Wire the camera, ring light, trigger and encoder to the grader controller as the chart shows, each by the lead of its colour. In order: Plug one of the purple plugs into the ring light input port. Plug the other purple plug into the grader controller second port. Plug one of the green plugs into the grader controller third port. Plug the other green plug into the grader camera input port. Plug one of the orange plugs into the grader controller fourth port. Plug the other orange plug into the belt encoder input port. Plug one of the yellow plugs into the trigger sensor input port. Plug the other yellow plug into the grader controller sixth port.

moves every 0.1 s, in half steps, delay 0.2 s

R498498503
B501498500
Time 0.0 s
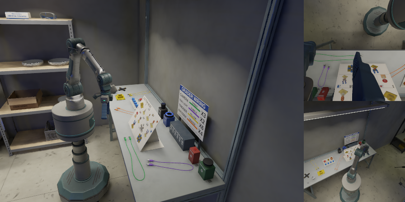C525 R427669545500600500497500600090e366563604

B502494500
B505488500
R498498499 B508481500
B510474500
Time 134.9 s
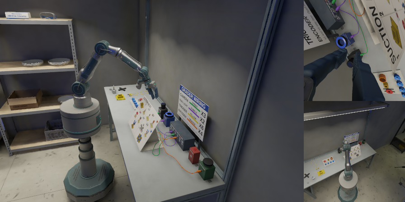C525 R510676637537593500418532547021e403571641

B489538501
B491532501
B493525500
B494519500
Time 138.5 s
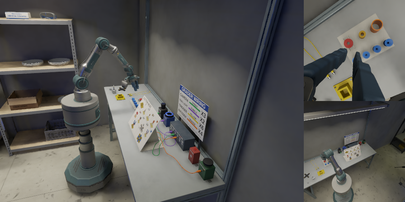C525 R462703743530595504457517412021e388573704

R465520561483466505500
R466518560483466505500
R466520557482466506500
R466518557482466506500
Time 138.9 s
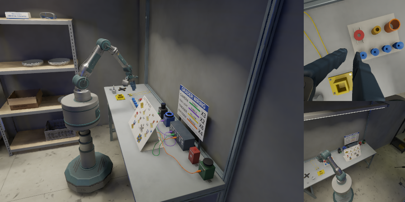C525 R456708756526596499481504402021e388578714

R466520557481466508500
R466518557481468508500
R467518555483468509500
R467518555481468511500
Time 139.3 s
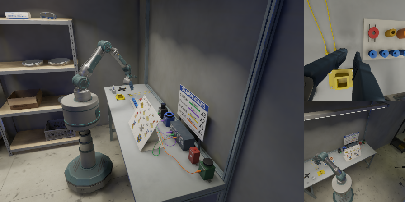C525 R449713769523597492505490401021e388584724

R468518554480468512500
R468520554480470512500
R469520549480470512500
R470520545480472512500
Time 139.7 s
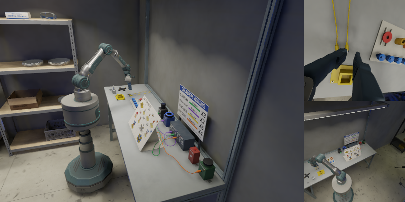C525 R443717781518597482529477407021e387593735

R479528530485478509500
R488534516489486507500
R496526502
R497510500499498502500
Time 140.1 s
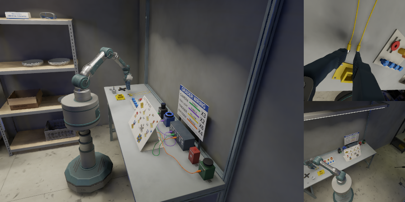C525 R437722790514595472549469419021e386604745

hold
hold
hold
hold
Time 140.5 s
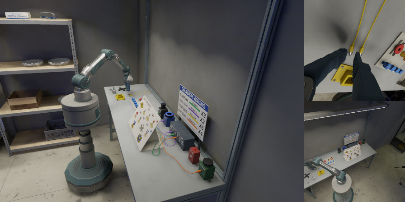C525 R437726791513594470552467421021e387608747

hold
R498498496
R499498494
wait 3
R509520502
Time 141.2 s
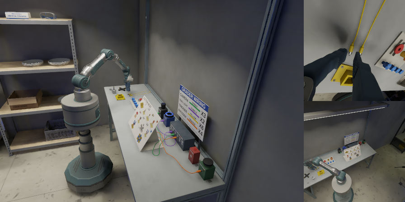C525 R437726791513594470552468421021e387607747

R516540502
R514544498
R508530493
R502520491
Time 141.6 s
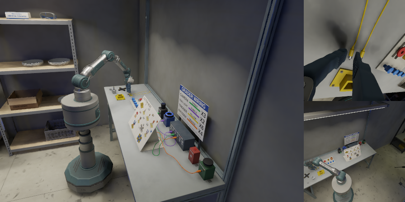C525 R439733791513594470552467421021e390613748

R500516490501500498495
R501514493
R499512494
R498510496
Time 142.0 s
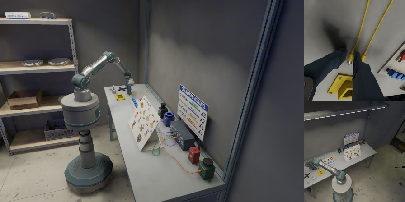C525 R440737790513594470552467421021e390614749

R497506498
hold
hold
R498504496499500502485
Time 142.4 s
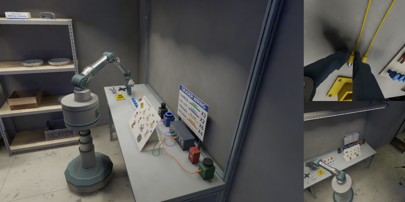C525 R440738790514595471552468421015e391615749

hold
hold
R498504496498500499500
hold
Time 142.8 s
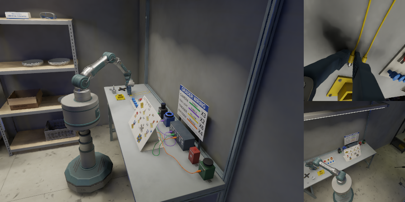C525 R440738790513595471552468421012e391616749

hold
hold
hold
hold
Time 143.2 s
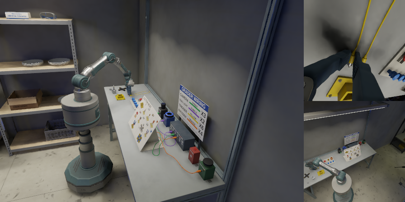C525 R440738790514594470552467421011e391616749

hold
R498502496
R498486496
R498466496
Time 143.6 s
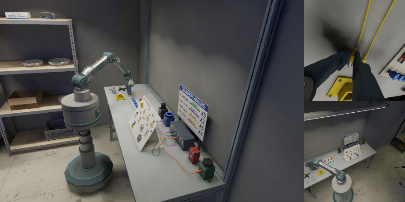C525 R440738790514594470552467421011e391616749

R498436496504506498500
R497416498507514495500
R497396500512524491500
R499386502515530491500
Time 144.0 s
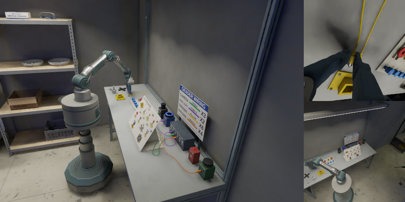C525 R440727790514595472547469418011e389608746

R500378500516534492500
R500380500516534492500
R499380502516534492500
R497380500516534492500
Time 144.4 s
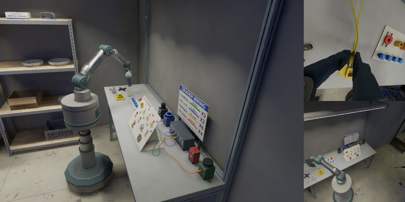C525 R440707790514597479528475407011e385596739

R500380500516534492500
R500380500518534494500
R499380502517534495500
R497380500517534495500
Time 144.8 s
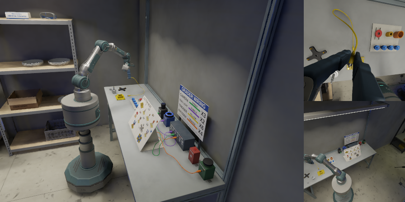C525 R440683791516598487503486401011e380583729

R497380500517534498500
R498380499517534498500
R498380499517534498500
R500382500517534498500
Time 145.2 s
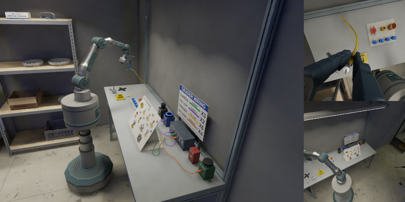C525 R440658791516599495478499402011e375575721

R499380502518534499500
R498380499518534499500
R498380499518534499500
R496382499519534502500
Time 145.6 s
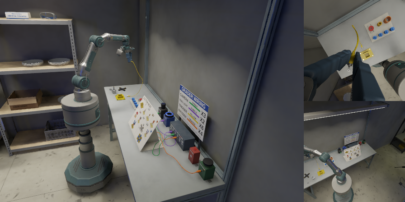C525 R441634792517598503455511411011e372571715

R494380498519534502500
R488382493519534502500
R475386483519534502500
R466392476519534505500
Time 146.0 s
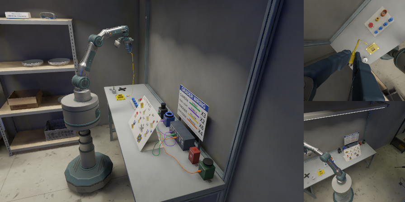C525 R440609792518598512434521428011e371569712

R458400469519534505500
R455410467518532506500
R452422467518532506500
R452432467519532508500
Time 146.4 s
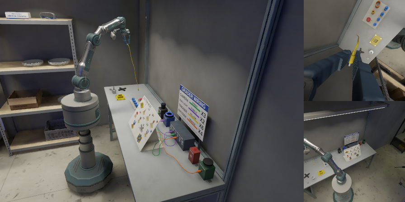C525 R433588787520596520418528450011e368566708

R453444466517534508500
R453452466514532508500
R453464466510532510500
R453474466509532512500
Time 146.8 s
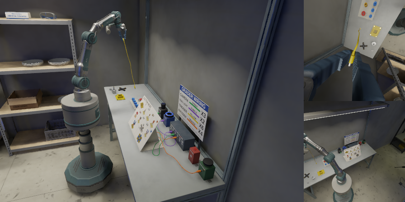C525 R424575780521594527407528474011e361561699

R452486465507534511500
R453494463507534511500
R454496464507534511500
R461496469507532511500
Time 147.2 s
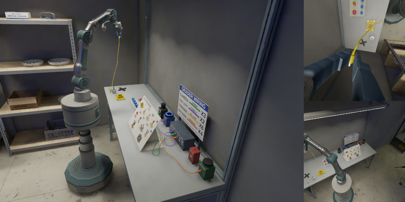C525 R414571774521594528402522499011e354558691

R470496479505526509500
R483498486505518507500
R492498494502510504500
hold
